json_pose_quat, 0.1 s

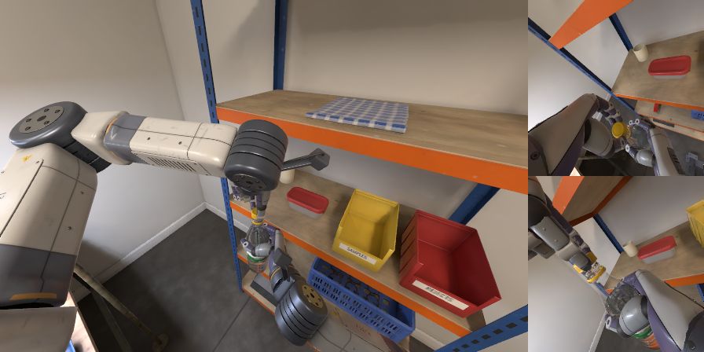R 441 115 1095, 36 89 -29, 93 -38 0, 29, tips 15 22 123, 21 66 124, 4 66 124, -12 75 120, -27 88 110. L 432 89 1207, -1 -2 -100, -91 -40 2, 24, tips 15 -25 124, 24 -64 126, 7 -65 125, -10 -43 56, -22 -42 51. Base. Head 11 34. Camera 138 17 1510, 81 16 -56, 19 -98 0
{"right": {"position": [0.441, 0.115, 1.095], "rotation": [0.334, -0.666, -0.447, -0.495], "gripper": 0.029, "thumb": [0.015, 0.022, 0.123], "index": [0.021, 0.066, 0.124], "middle": [0.004, 0.066, 0.124], "ring": [-0.012, 0.075, 0.120], "little": [-0.027, 0.088, 0.110]}, "left": {"position": [0.432, 0.089, 1.207], "rotation": [0.012, 0.838, -0.546, -0.001], "gripper": 0.024, "thumb": [0.015, -0.025, 0.124], "index": [0.024, -0.064, 0.126], "middle": [0.007, -0.065, 0.125], "ring": [-0.010, -0.043, 0.056], "little": [-0.022, -0.042, 0.051]}, "base": [0.000, 0.000, 0.000], "head": [0.192, 0.594]}

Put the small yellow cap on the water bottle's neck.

{"right": {"position": [0.440, 0.114, 1.096], "rotation": [0.334, -0.666, -0.448, -0.494], "gripper": 0.014, "thumb": [0.018, 0.050, 0.115], "index": [0.021, 0.051, 0.121], "middle": [0.005, 0.054, 0.119], "ring": [-0.011, 0.068, 0.119], "little": [-0.028, 0.088, 0.110]}, "left": {"position": [0.431, 0.088, 1.202], "rotation": [0.012, 0.837, -0.547, -0.001], "gripper": 0.009, "thumb": [0.016, -0.037, 0.122], "index": [0.022, -0.056, 0.124], "middle": [0.006, -0.060, 0.123], "little": [-0.022, -0.041, 0.051]}}
